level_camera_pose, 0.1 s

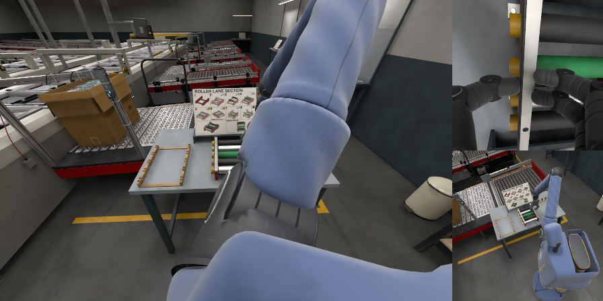R 146 559 770, -15 99 -1, -99 -15 -4, 13, tips 0 -20 158, 15 16 159, -15 16 159. Base. Head -74 37. Camera 654, 0 60 80, 100 0 0
R536640442485599499401485496013t500500500i500500500m500500500 B500500500 E500500

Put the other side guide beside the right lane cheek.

R536640442485599499401485496000t500515491i500488493m500487493
